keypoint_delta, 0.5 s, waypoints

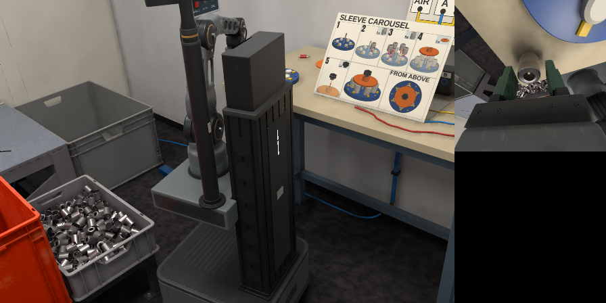R -16 657 1768, 0 100 0, 50 0 -86, 50. Base. Camera 1543, -5 50 87, 100 9 0

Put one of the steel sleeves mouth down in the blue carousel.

R500500500525499458476499543 B500500500
